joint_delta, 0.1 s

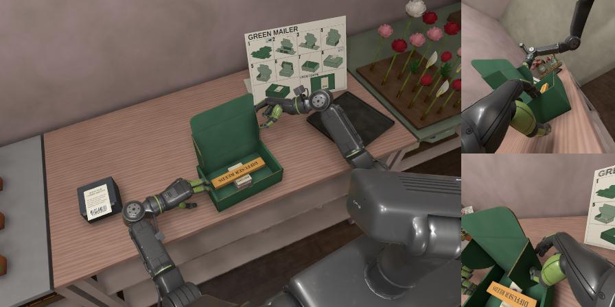R joints 44 17 -9 79 62 -71 28, 623 -119 990, -3 81 -58, 100 4 0, 31, tips 15 27 122, 23 73 125, 6 74 124, -9 40 63, -21 39 57. L joints 36 22 -6 64 99 -92 -81, 520 160 885, 6 -64 -76, -5 76 -64, 65, tips 15 -7 125, 24 -85 126, 6 -88 125, -10 -40 66, -22 -39 59. Torso joints 407. Base. Camera -9 271 1806, 55 -24 -80, -47 -88 -6

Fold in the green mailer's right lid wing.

R502493494497493506504483t501511499i500493500m500493500r500500498l501501498 L498501490497482506504485t500500500i500502500m500520498r500501500l500500500 B500500500
